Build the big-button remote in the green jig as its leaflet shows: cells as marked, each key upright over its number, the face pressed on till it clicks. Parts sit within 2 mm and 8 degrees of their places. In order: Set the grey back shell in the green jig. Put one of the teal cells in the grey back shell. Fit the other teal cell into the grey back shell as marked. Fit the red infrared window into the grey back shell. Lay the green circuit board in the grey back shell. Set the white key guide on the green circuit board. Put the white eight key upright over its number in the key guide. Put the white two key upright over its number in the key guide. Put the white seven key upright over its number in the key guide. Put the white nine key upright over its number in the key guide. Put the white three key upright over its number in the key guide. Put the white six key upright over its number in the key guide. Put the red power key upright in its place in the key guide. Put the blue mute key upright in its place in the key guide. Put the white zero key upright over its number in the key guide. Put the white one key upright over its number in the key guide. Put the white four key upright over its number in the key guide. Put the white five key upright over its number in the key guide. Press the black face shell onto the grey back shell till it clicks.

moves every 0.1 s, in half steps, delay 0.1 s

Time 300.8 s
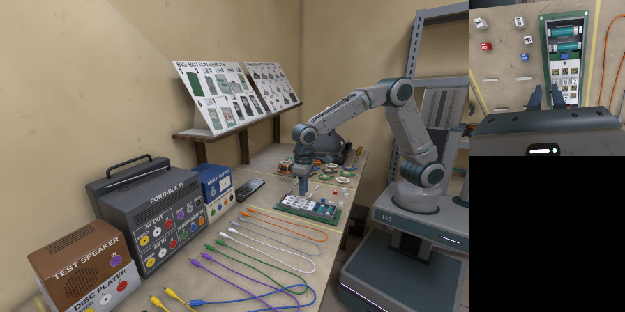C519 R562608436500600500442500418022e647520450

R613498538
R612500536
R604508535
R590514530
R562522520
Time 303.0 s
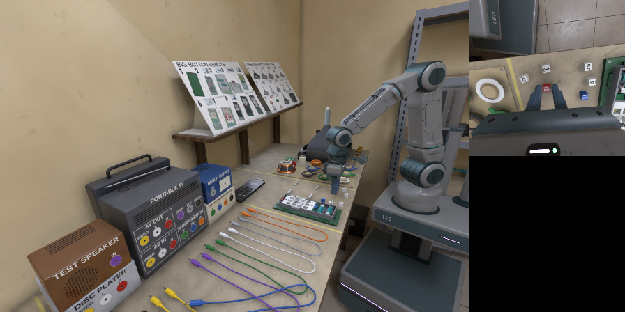C519 R593617446500600500440500420022e668513453

hold
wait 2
R501492502
R501484502
R500474500
R497470497
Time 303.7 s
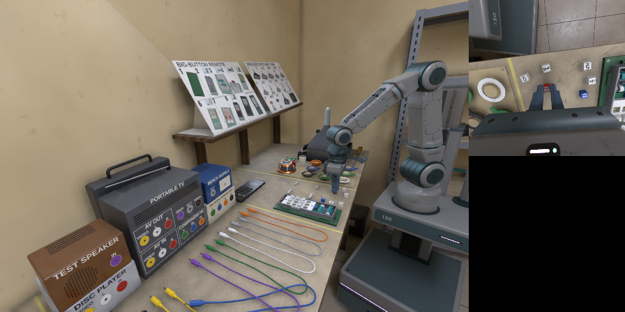C519 R594615446500600500439500421014e670512453

R485462490
R471458479500498500500
R445468462
R424482447500498500500
R411496436500498500500
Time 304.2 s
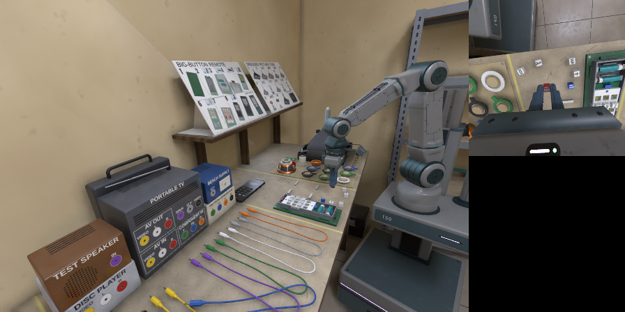C519 R586606441500600500440500420014e664514451

R408498435
R408500435501498502500e412532482
R409502437501498502500
R416506441
R426512446498498501500
